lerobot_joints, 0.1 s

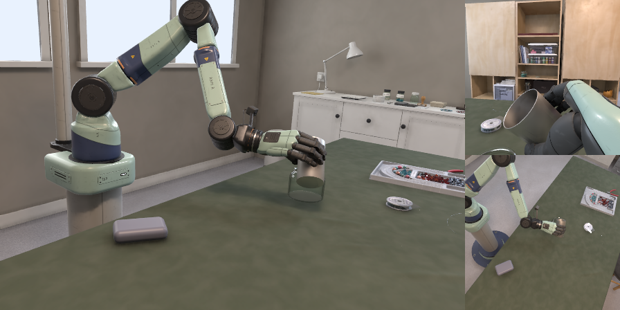R joints -50 53 -43 111 -7 -60 73, 632 230 137, 53 62 -57, 81 -18 56, 60, tips 15 9 125, 21 84 125, 4 84 125, -12 84 122, -27 80 109. Camera 1080 -667 398, -60 76 -26, 77 63 6
{"j1.pos": -49.7, "j2.pos": 52.7, "j3.pos": -43.4, "j4.pos": 110.7, "j5.pos": -7.4, "j6.pos": -60.4, "j7.pos": 73.3, "grip.pos": 63, "thumb_x.pos": 15.5, "thumb_y.pos": 8.8, "thumb_z.pos": 124.5, "index_x.pos": 21.4, "index_y.pos": 83.7, "index_z.pos": 125.4, "middle_x.pos": 4.0, "middle_y.pos": 84.2, "middle_z.pos": 125.3, "ring_x.pos": -12.3, "ring_y.pos": 84.5, "ring_z.pos": 121.8, "little_x.pos": -27.3, "little_y.pos": 79.9, "little_z.pos": 109.1}

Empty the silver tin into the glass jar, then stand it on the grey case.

{"j1.pos": -54.7, "j2.pos": 55.3, "j3.pos": -47.8, "j4.pos": 111.2, "j5.pos": -2.9, "j6.pos": -60.9, "j7.pos": 63.8, "grip.pos": 47, "thumb_x.pos": 16.0, "thumb_y.pos": 35.3, "thumb_z.pos": 120.5, "index_x.pos": 21.1, "index_y.pos": 68.6, "index_z.pos": 124.2, "middle_x.pos": 4.0, "middle_y.pos": 76.3, "middle_z.pos": 124.3, "ring_x.pos": -12.3, "ring_y.pos": 81.0, "ring_z.pos": 121.8, "little_x.pos": -27.2, "little_y.pos": 80.6, "little_z.pos": 109.2}
